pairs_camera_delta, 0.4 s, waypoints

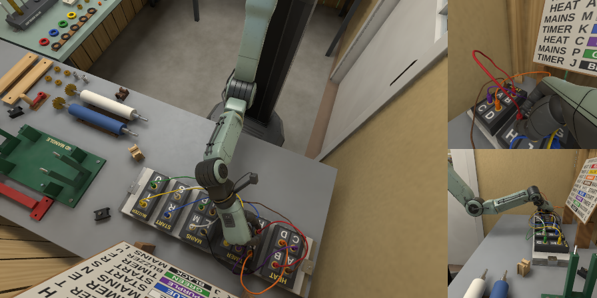R 104 258 721, 56 38 74, -6 91 -42, 0, tips 20 42 149, 22 69 150, 8 54 76, -14 52 67. Base. Camera 852, 2 -41 -91

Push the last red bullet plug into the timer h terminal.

position x=+1 y=+3 z=+9 rotation rx=+0.2 ry=+0.1 rz=+0.0 grip=-1 thumb thumb_x=+5 thumb_y=+42 thumb_z=-21 index index_x=+8 index_y=-40 index_z=-21 middle middle_x=+0 middle_y=+0 middle_z=+1 ring ring_x=+0 ring_y=-1 ring_z=+1 | base forward=+0 left=+0 turn_left=+0.0
